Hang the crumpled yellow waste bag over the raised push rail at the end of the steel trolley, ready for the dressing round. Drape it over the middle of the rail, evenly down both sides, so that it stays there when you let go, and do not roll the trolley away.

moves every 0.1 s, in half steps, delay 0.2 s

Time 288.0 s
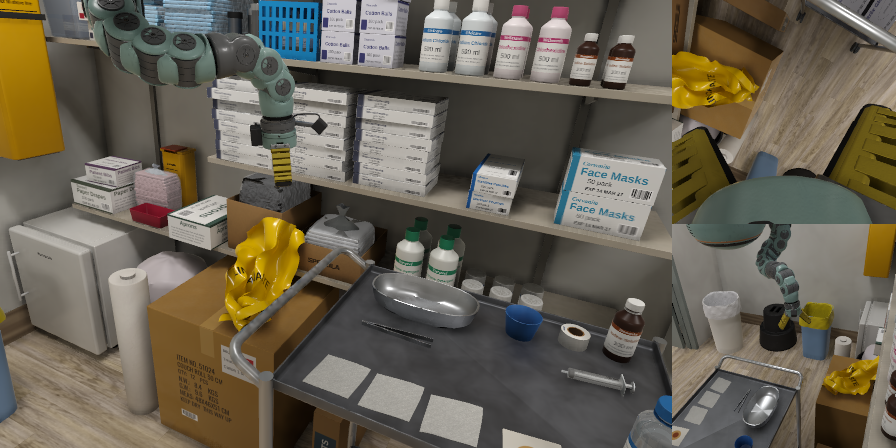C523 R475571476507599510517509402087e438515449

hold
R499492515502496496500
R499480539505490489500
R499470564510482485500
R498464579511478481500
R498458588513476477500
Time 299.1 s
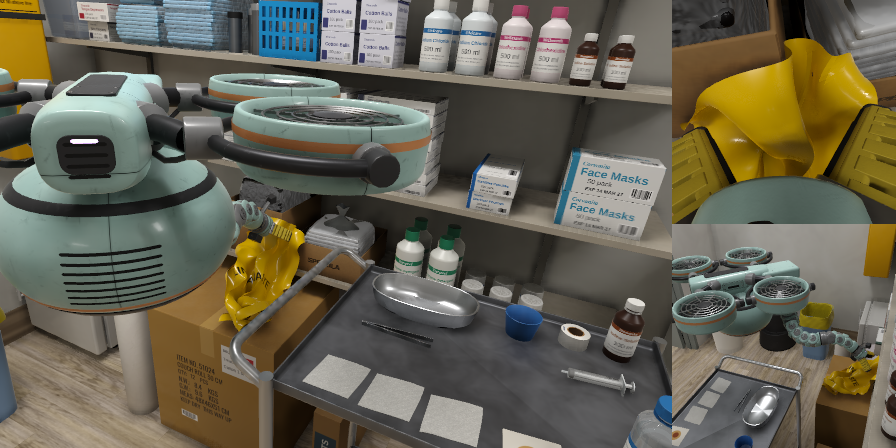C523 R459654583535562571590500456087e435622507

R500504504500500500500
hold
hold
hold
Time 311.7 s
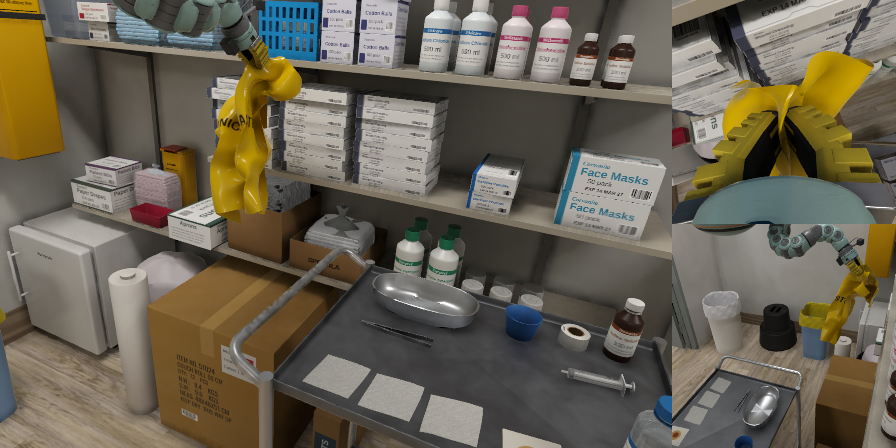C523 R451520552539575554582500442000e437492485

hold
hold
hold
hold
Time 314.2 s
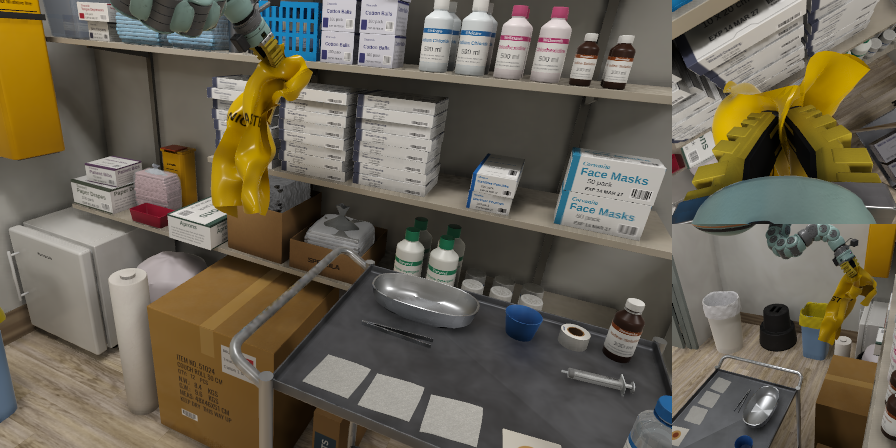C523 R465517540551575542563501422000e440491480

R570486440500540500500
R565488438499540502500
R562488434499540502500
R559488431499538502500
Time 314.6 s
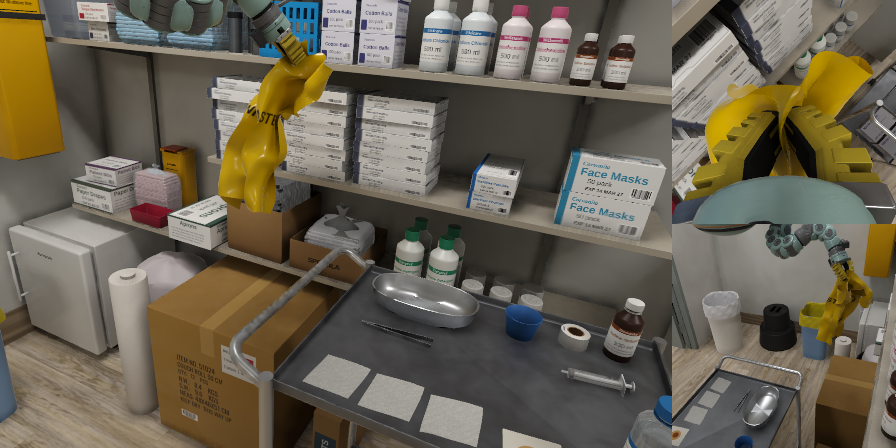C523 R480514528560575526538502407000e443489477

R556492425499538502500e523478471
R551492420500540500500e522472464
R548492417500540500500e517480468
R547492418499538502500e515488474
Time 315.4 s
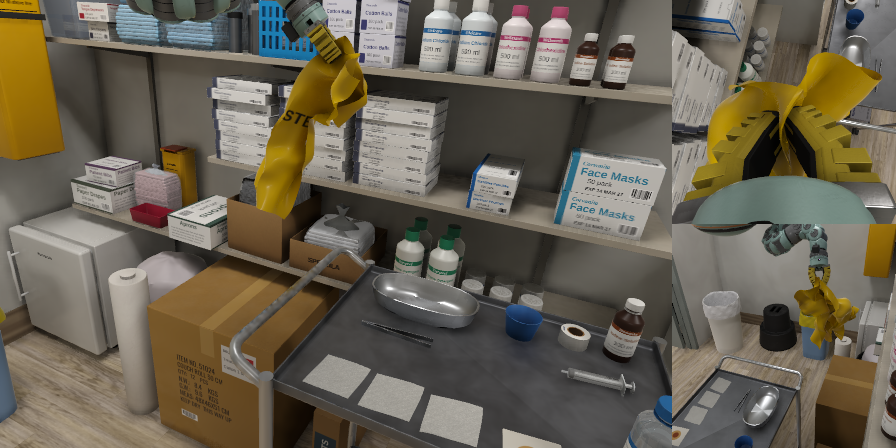C523 R502511495563577490482502402000e450483466

R537496409501538503500
R532498404501540503500e511500481
R528498403500538500500e512498479
R527500402500538500500e513492477
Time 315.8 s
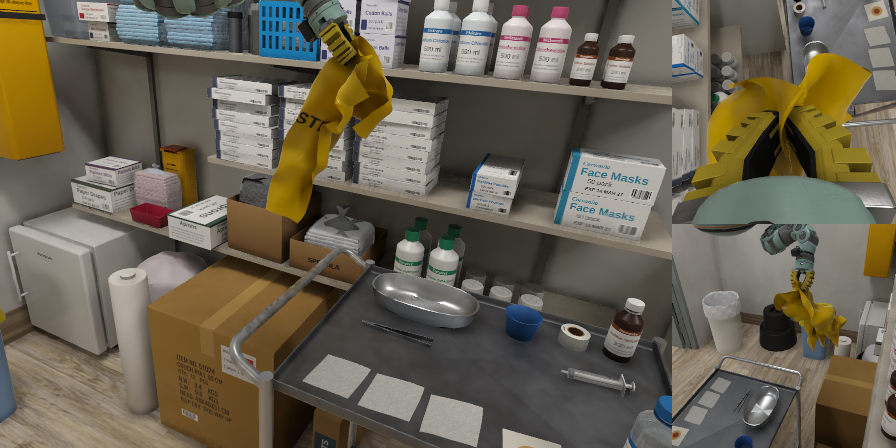C523 R509510475557578473455502411000e453482461

R524500398499538502500e516496481
R519500403499538502500e517500488
R519500405500536500500e518496486
R514500414500530500500e515490487
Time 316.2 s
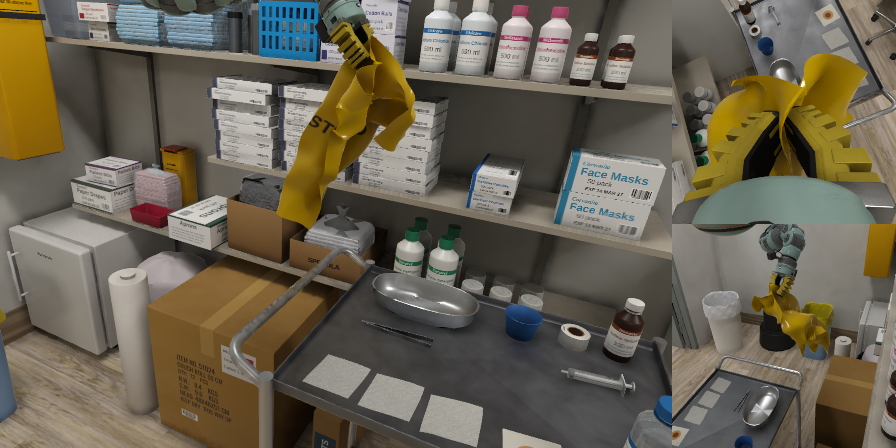C523 R515510454547578459432501426000e456481457

R510500423500524500500
R507498435500520500500
R504500444500520500500
R505498456498516499500e512502499
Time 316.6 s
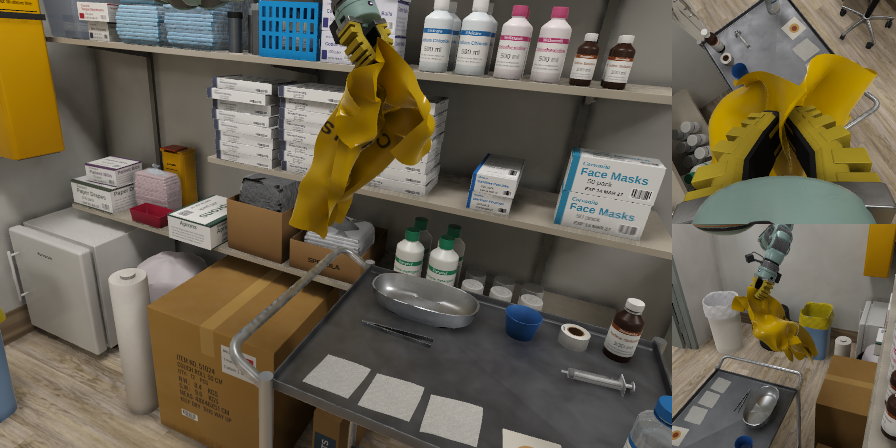C523 R517511437537579451419501441000e459478454

R504498460498512499500
R503498466500510500500
R504498469500510500500e513498500
R504500473499510502500e512504503
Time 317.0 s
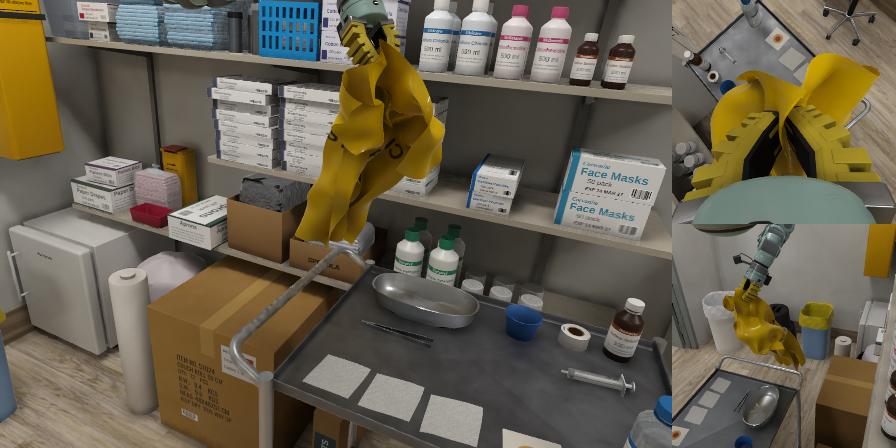C523 R518510428532579447413501450000e462478453

R504498473500508500500e511498501
R502500472500508500500e509490500
R500504471500510500500
R504498473500510500500
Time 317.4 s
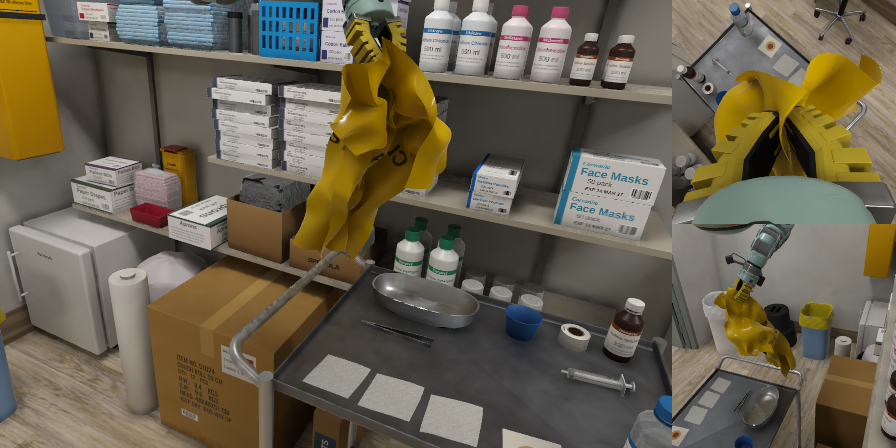C523 R518510422527579445410500456000e464477454

R503498475500508500500
R500500478500508500500
R500498480498506499500
hold
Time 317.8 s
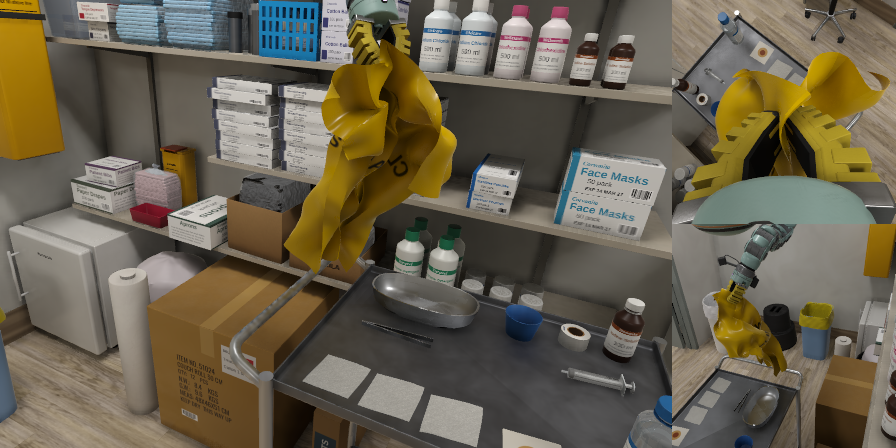C523 R519510416523579443407500462000e467475454

R500500496
hold
R500500500
hold
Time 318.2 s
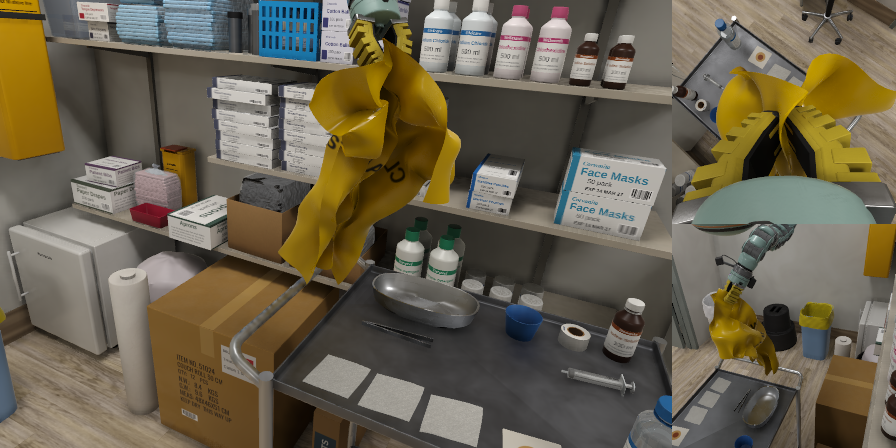C523 R519510414523578442407500463000e468475455

hold
hold
hold
hold
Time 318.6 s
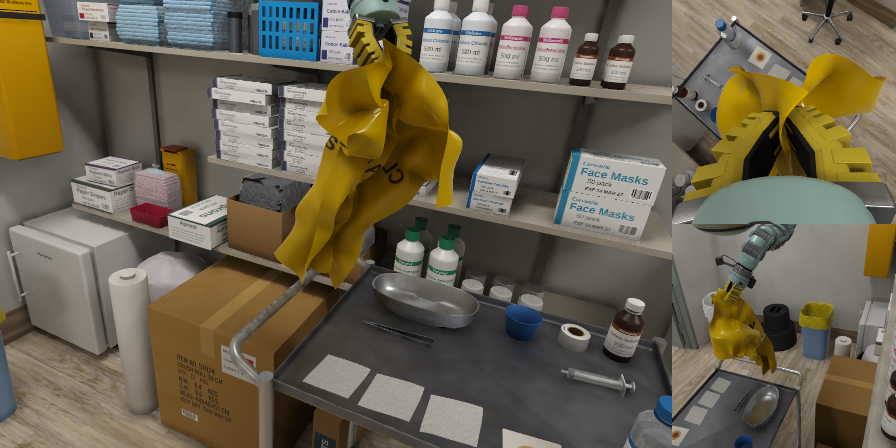C523 R519510415523578442407500463000e468475455

hold
hold
hold
hold
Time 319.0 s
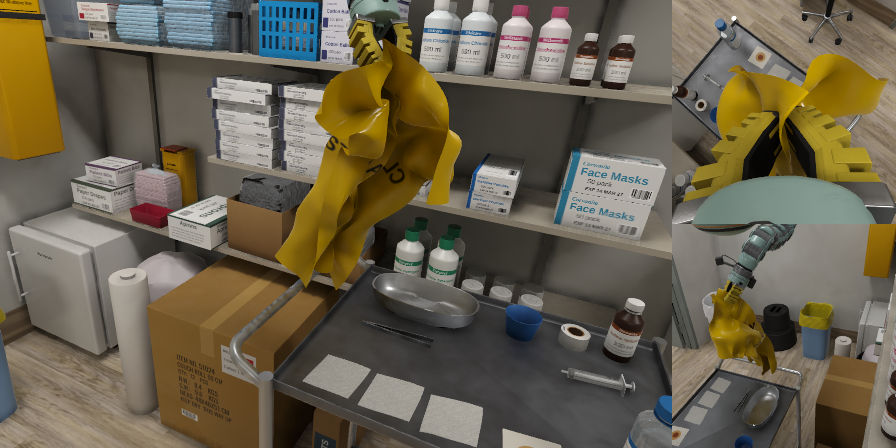C523 R519510415523578442407500463000e468475455

hold
hold
hold
hold
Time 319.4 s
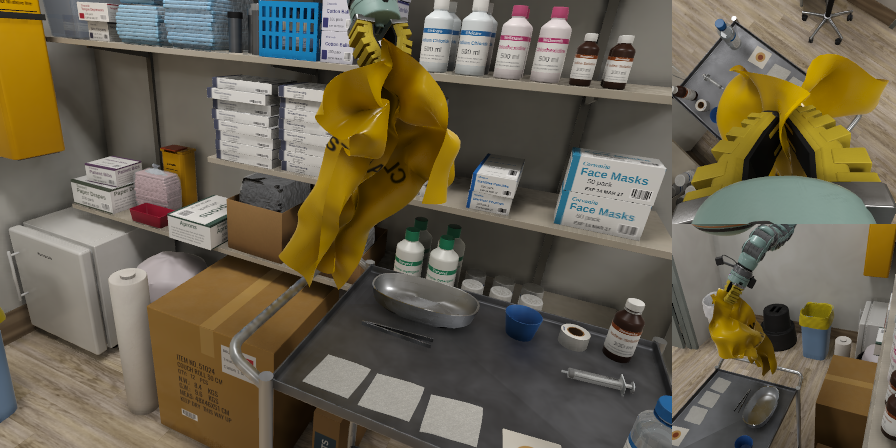C523 R519510415523578442407500463000e468475455

hold
hold
hold
hold
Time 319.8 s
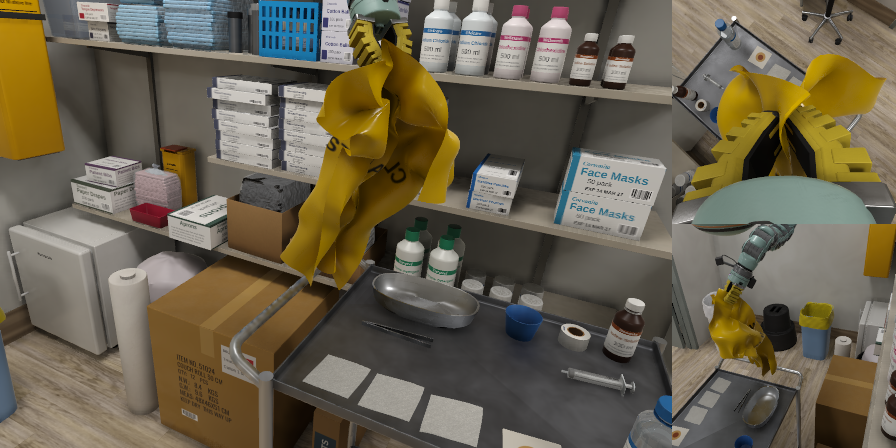C523 R519510415523578442407500463000e468475455

hold
hold
hold
hold
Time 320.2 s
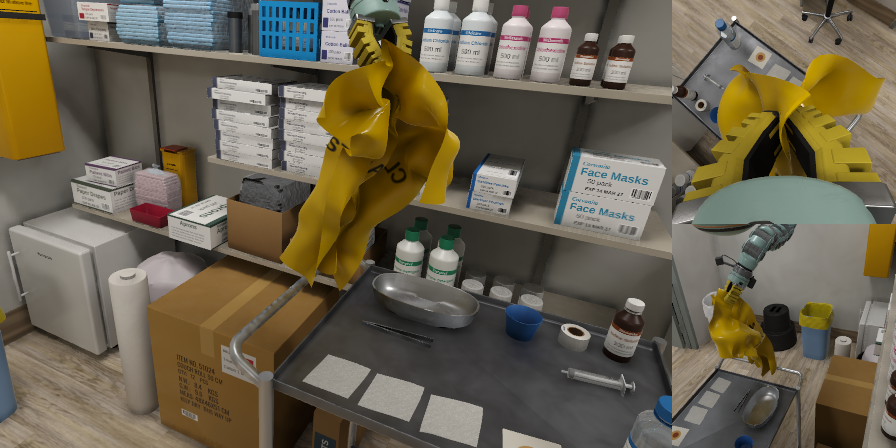C523 R519510415523578442407500463000e468475455

hold
hold
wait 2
R501500498500496500500
R501500498500490500500
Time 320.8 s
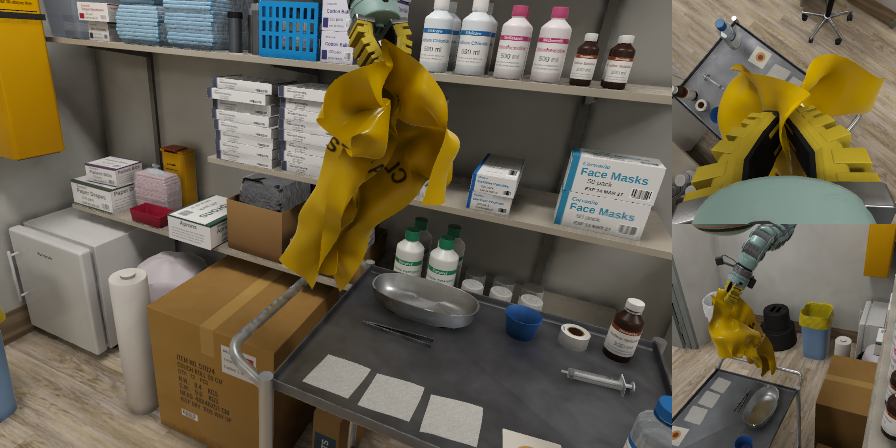C523 R519510415523578442407500463000e468475455

R500500496500484500500
R500500496500480500500
R501500494500480500500e482516467
R502500496500480500500
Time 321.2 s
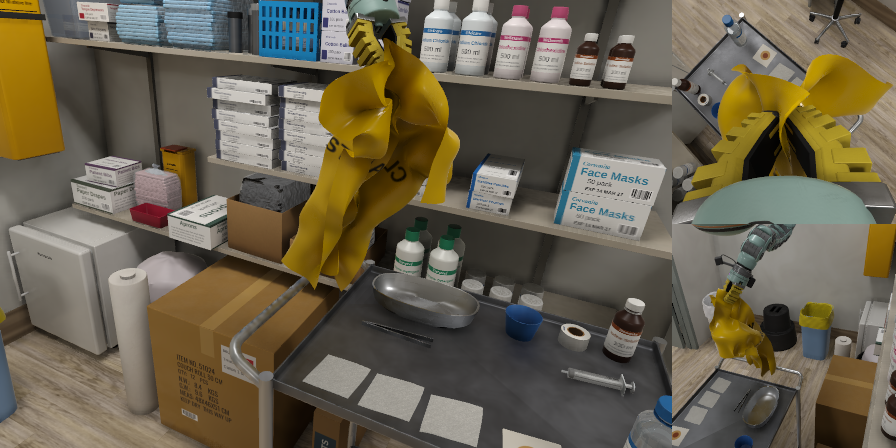C523 R519510414529578445411500454000e464476451

R503500495502480501500
R504500497502480501500
R503500495501484498500
R502500496501486498500
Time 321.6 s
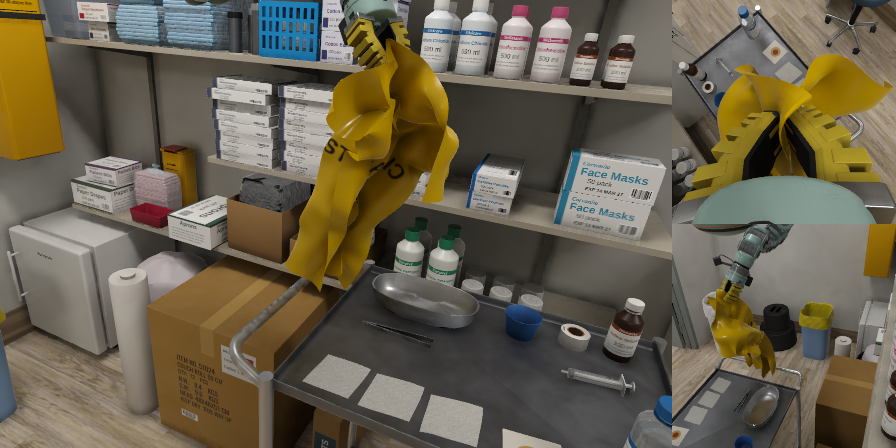C523 R519510413536579450419499441000e461478445

R499500497500492500500
hold
hold
hold
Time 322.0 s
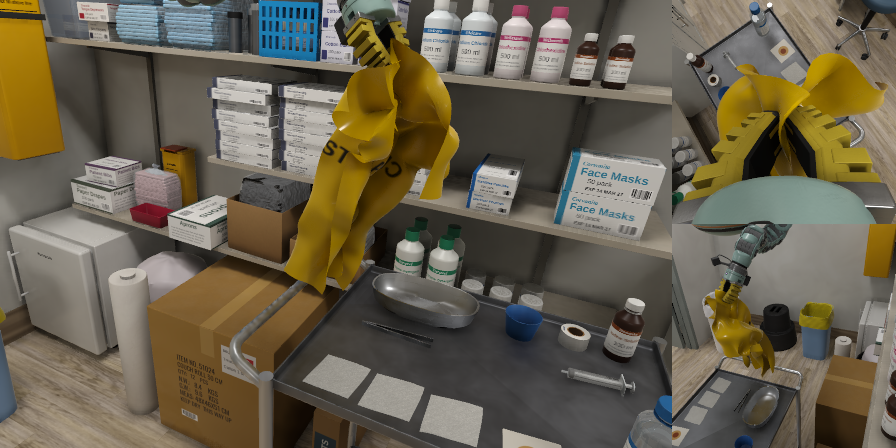C523 R519510413539579452423500436000e460478443

hold
hold
hold
hold
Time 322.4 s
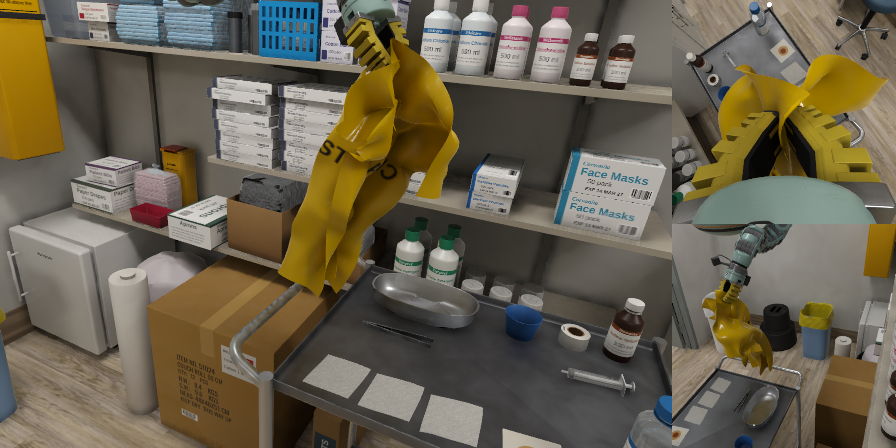C523 R519510413539579452423500437000e460478443

hold
hold
hold
hold
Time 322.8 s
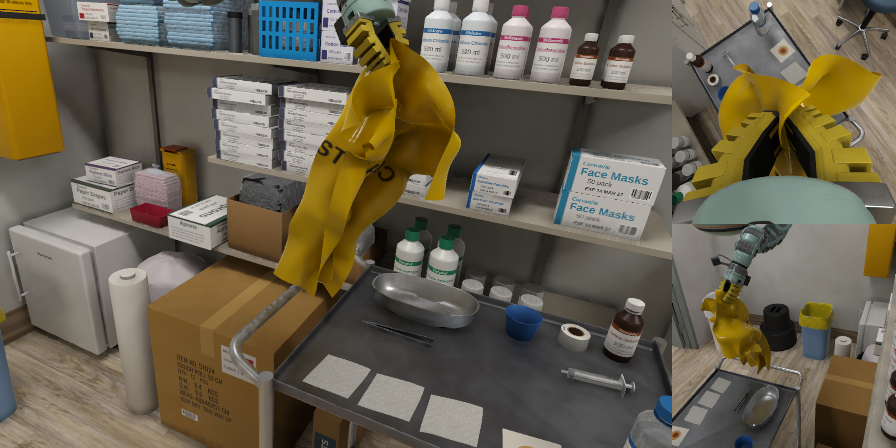C523 R519510413539579452423500437000e460478443

hold
hold
hold
hold
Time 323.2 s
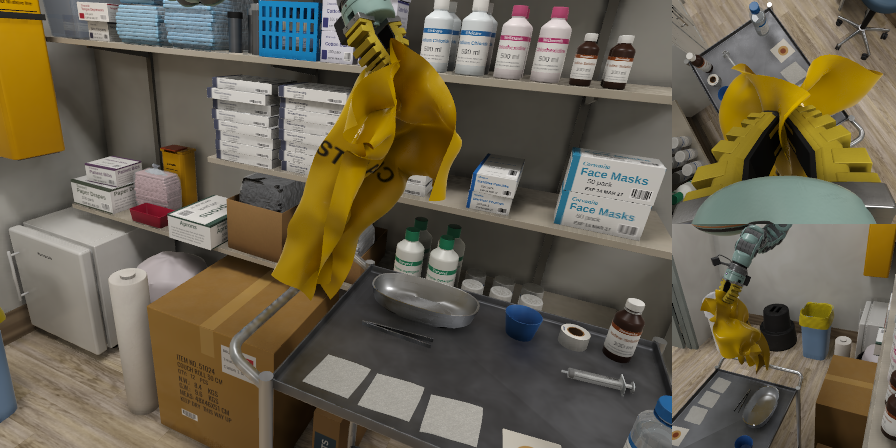C523 R519510413539579452423500437000e460478443

hold
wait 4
R495502502
R489502504
R487502505
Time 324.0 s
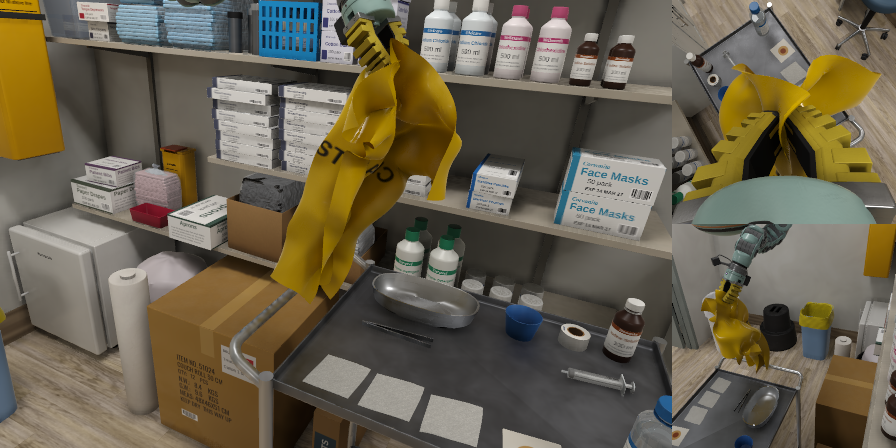C523 R519510413539579452423500437000e459479443

R487502505
R484504506
R484508506
R488514503
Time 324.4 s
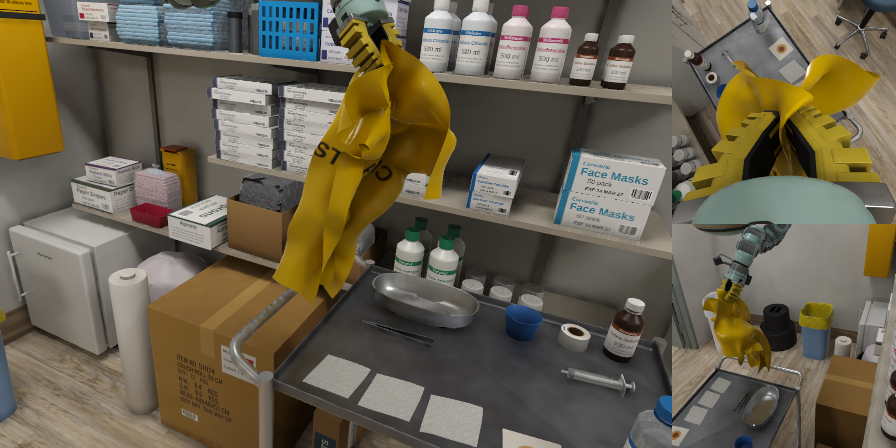C523 R516511414539579452423500436000e456480441

R493518501
R496516503
R498512504
R499506502
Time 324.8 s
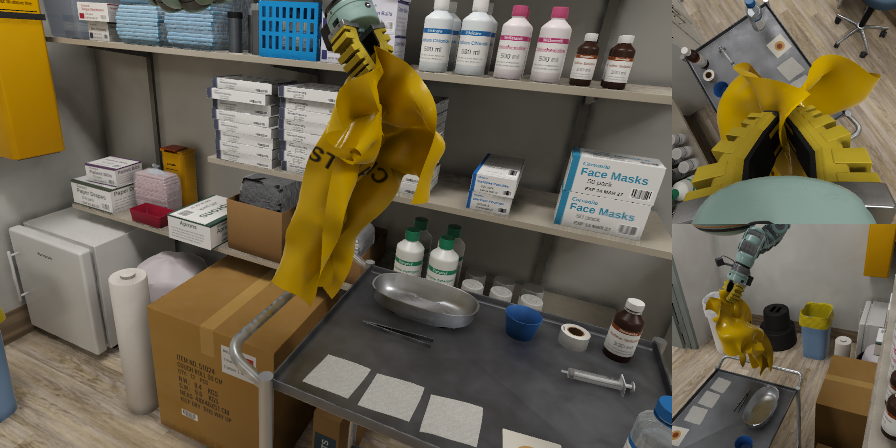C523 R514514415539579453423500437000e454482440

hold
hold
hold
hold
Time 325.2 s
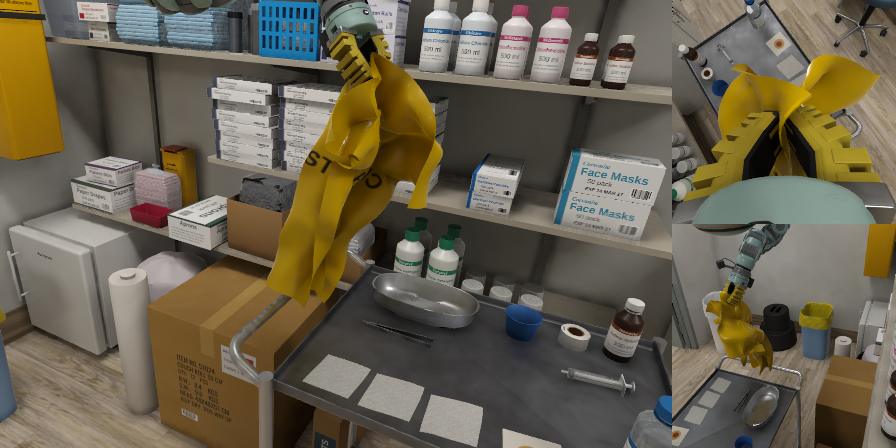C523 R514515415539579453423500436000e454482441

hold
hold
hold
hold
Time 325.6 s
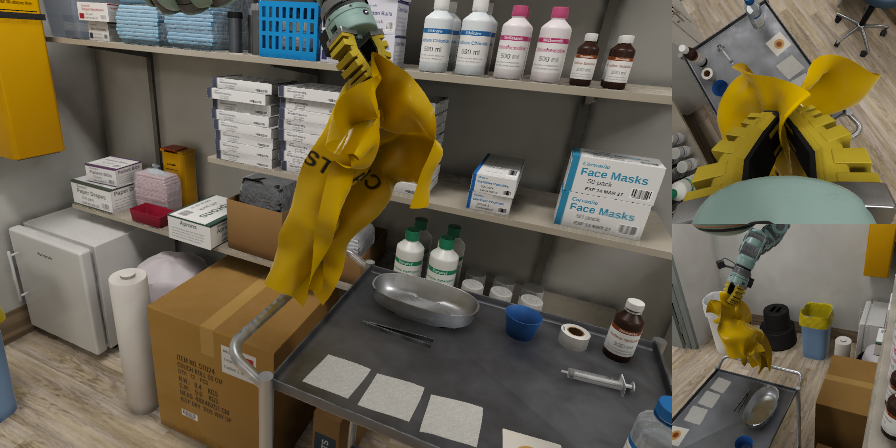C523 R514515415539579453423500436000e454482440

hold
hold
hold
hold
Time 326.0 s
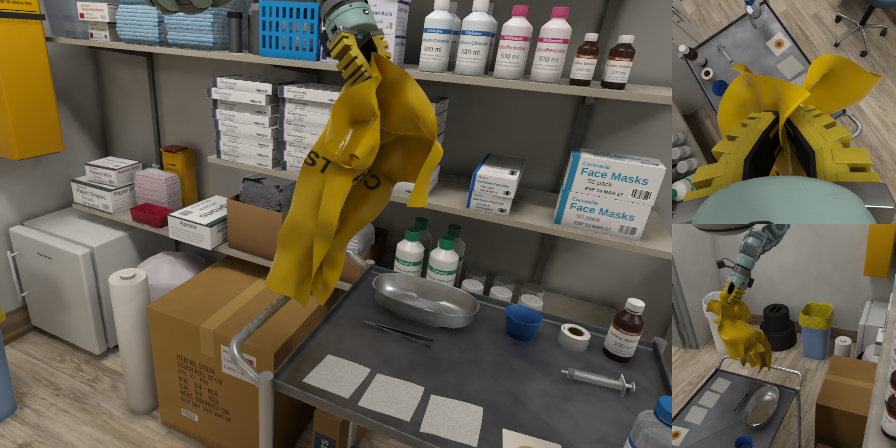C523 R514515415539579453423500436000e454482440

hold
hold
hold
hold
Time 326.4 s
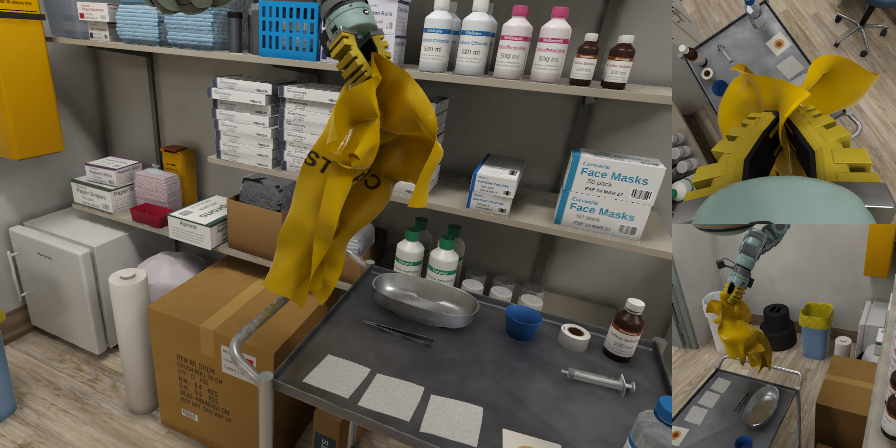C523 R514515415539579453423500436000e454482440

hold
hold
hold
hold
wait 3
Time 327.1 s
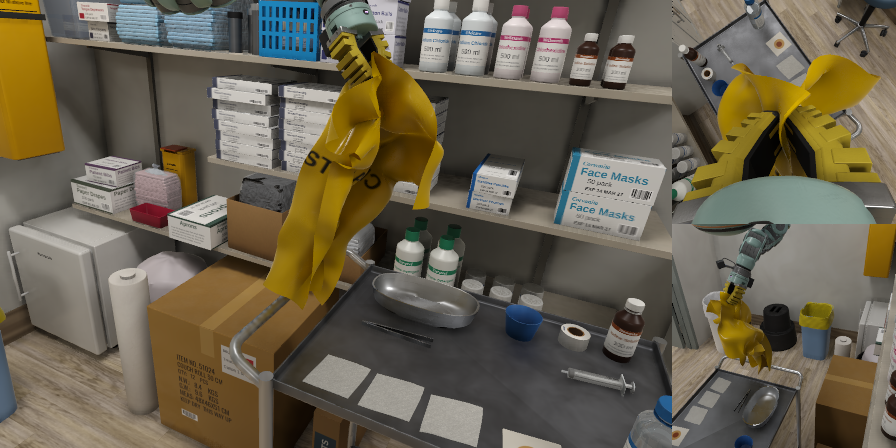C523 R514515415539579453423500436000e454482440

hold
hold
hold
hold
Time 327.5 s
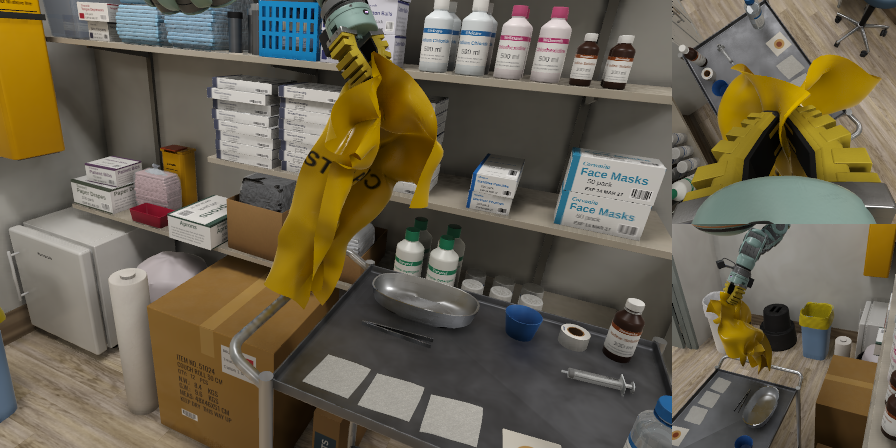C523 R514515415539579453423500436000e454482440

hold
R505504498
R512506494
R517506492
R519506493
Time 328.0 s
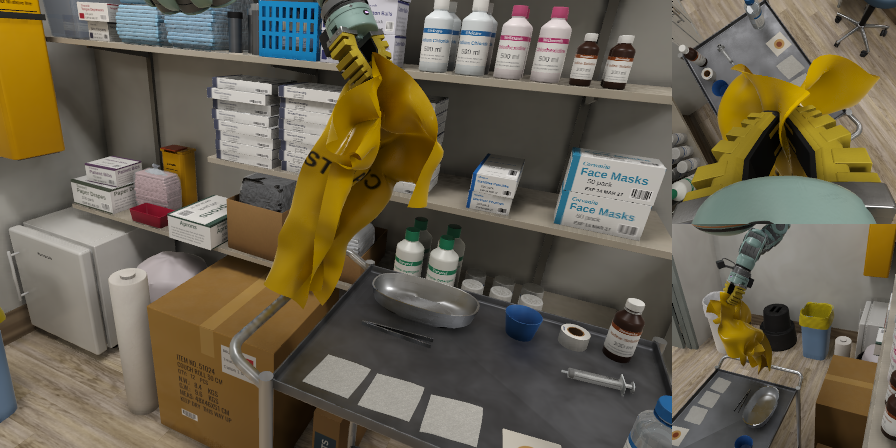C523 R514515415539579453423500436000e455482441

R518508495
R514512493
R513514495498498499500
R510520498498496499500
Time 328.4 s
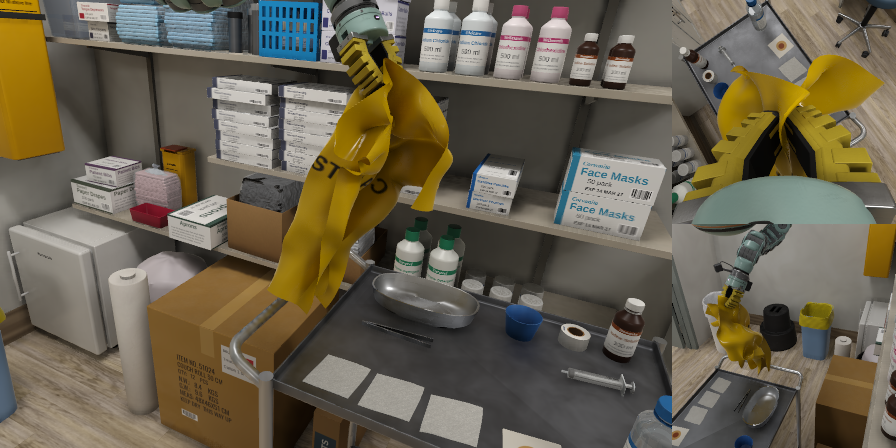C523 R518517413539579453423500437000e458482443

R505522498500496500500
R504520500501496498500
R503520499501496498500
R499522497500496500500
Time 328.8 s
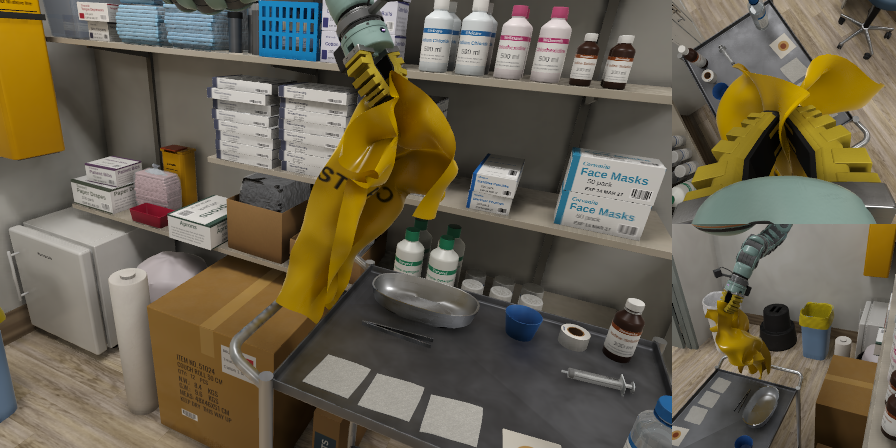C523 R520521412540579453424500435000e459484445

R501520498
R502516501500496500500
R501508503
hold
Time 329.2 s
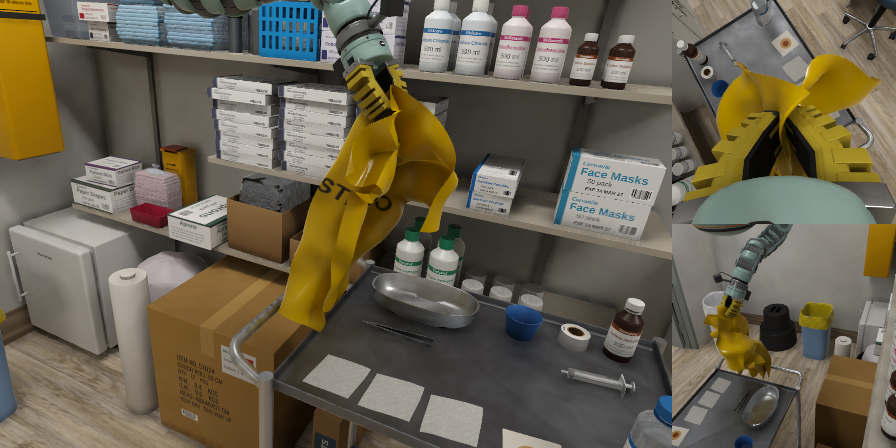C523 R520525412541579454426500433000e459486445

hold
hold
hold
hold
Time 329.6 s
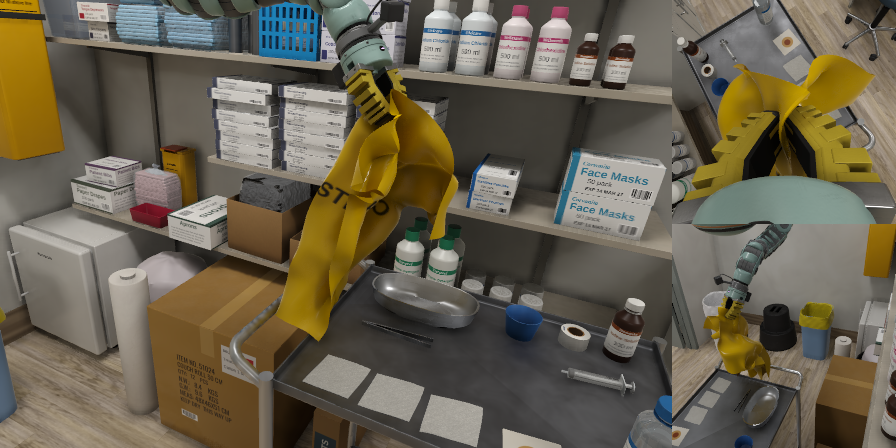C523 R520526412542579455426500432000e459486445

hold
hold
hold
hold
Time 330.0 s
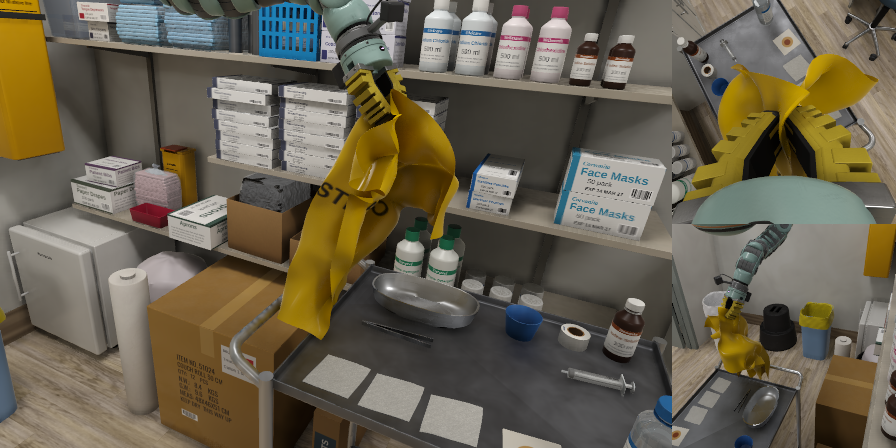C523 R520526412542579455426500432000e459486445

hold
hold
hold
hold
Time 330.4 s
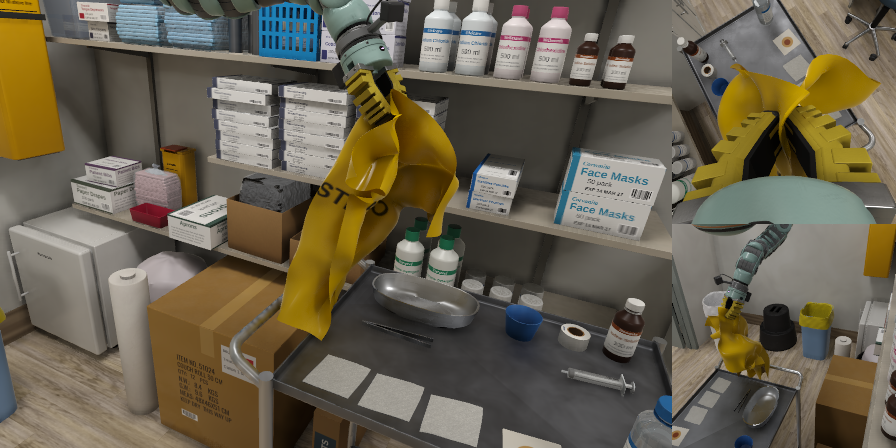C523 R520526412542579455426500432000e459486445

hold
hold
hold
hold
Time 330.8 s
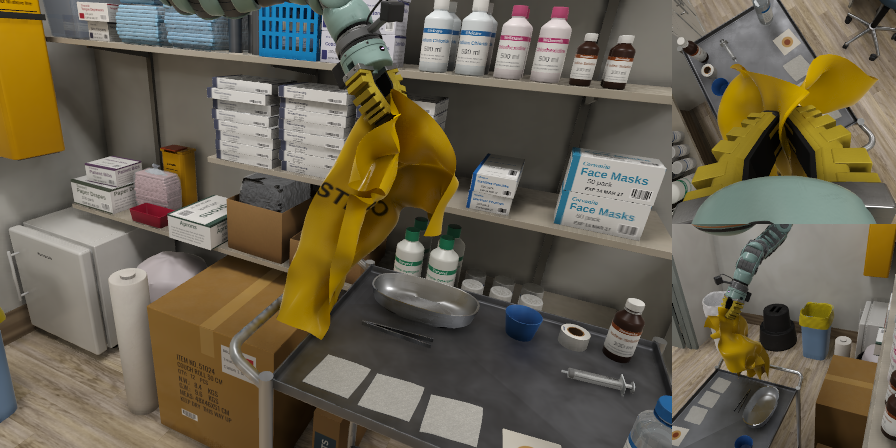C523 R520526412542579455426500432000e459486445

hold
hold
hold
hold
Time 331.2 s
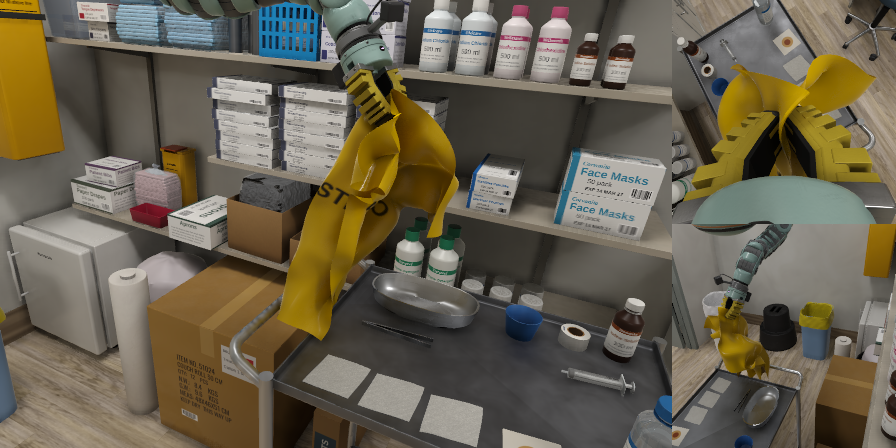C523 R520526412542579455426500432000e459486445

hold
hold
R495504502
R491508505
R488512503
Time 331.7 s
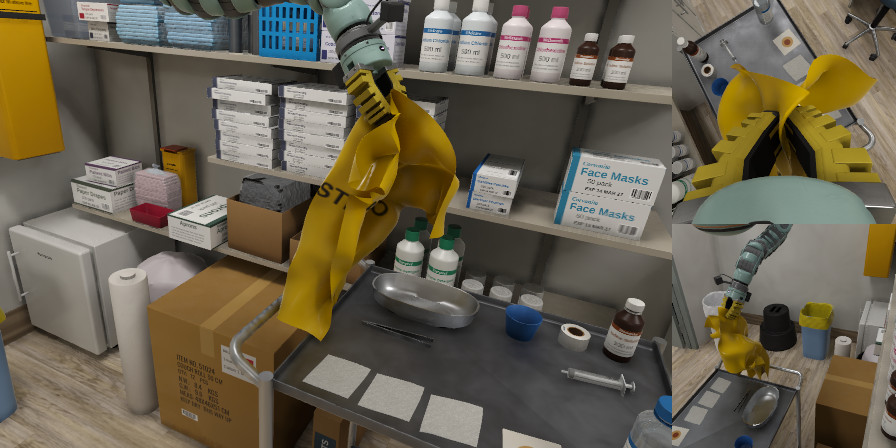C523 R520526413542579455426500432000e458486444

R488516503
R488520503
R491518505
R494516504
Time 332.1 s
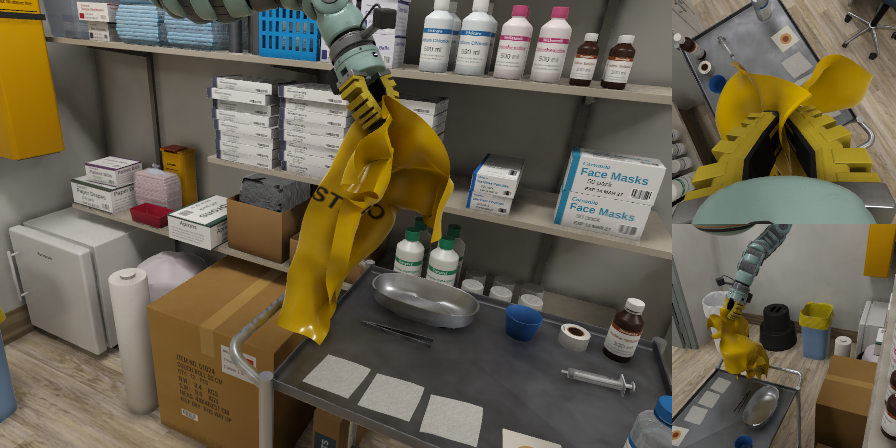C523 R517529414542579455426500432000e455489444

R496514503
hold
hold
hold
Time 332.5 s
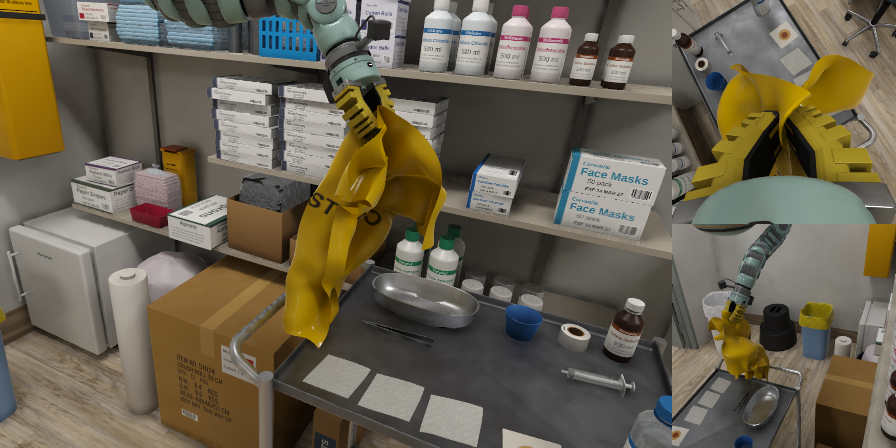C523 R517532414542579455426500432000e454490444

hold
hold
hold
hold
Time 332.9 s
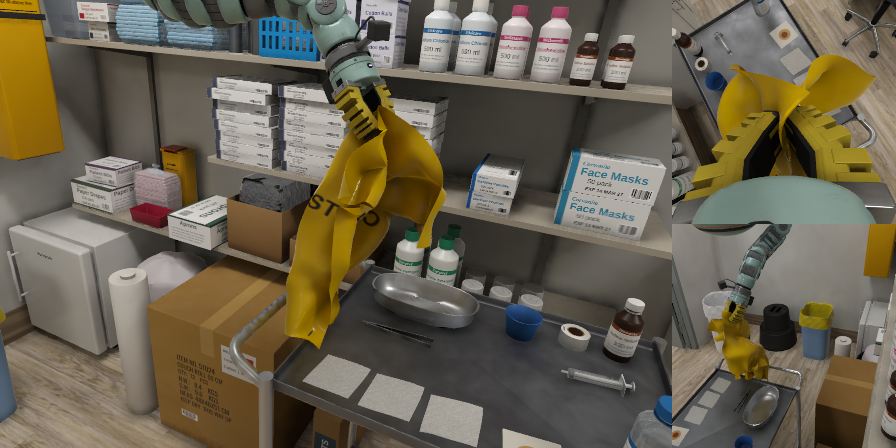C523 R517532414542579455426500432000e454490444

hold
hold
hold
hold
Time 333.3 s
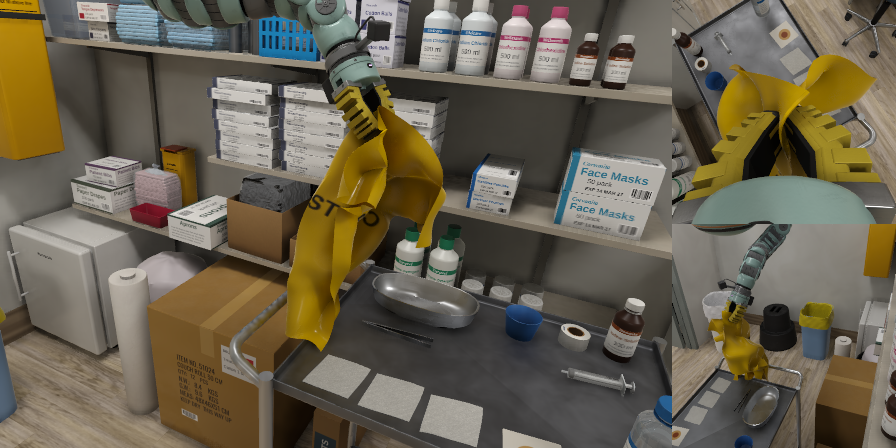C523 R517532414542579455426500432000e454490444

hold
hold
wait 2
R494496504498502499500
R489492508
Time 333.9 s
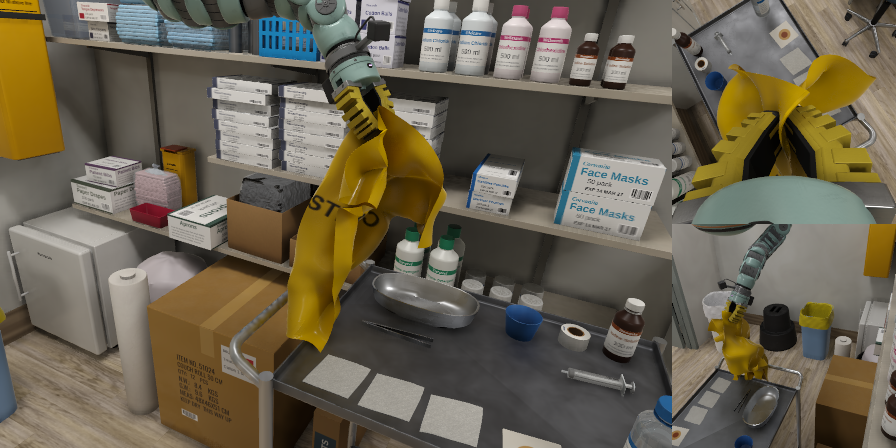C523 R517532414542579455426500432000e454490444

R485490513499502502500
R485488513
R485486513500504500500
R484484515
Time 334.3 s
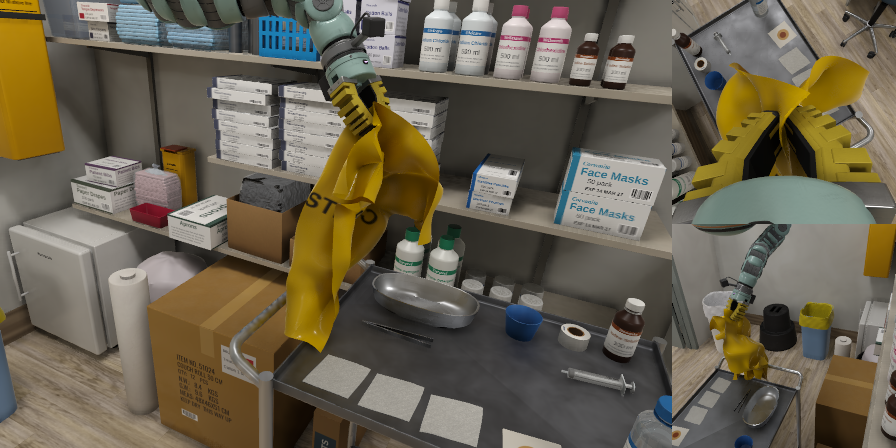C523 R514530416541579454426499433000e452490443

R482484514
R483484512
R484486510499502502500
R485484513500502500500e491502500
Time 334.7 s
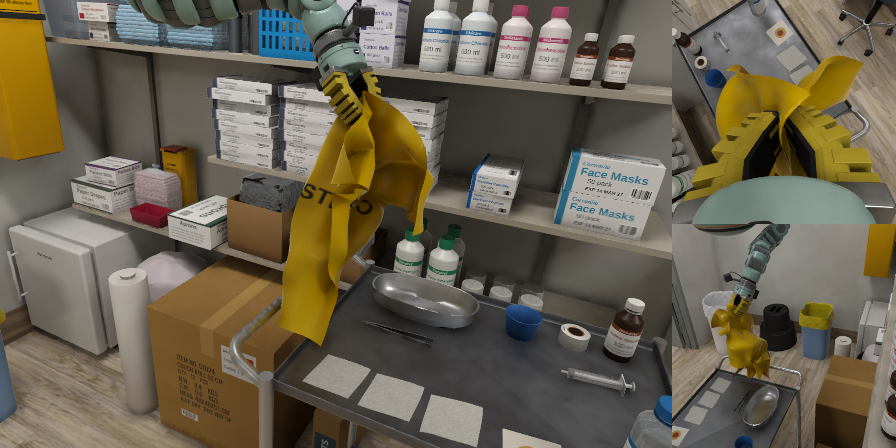C523 R510527419541578453425500434000e448489442

R483484512
R484484510
R487484509500502500500
R488488507
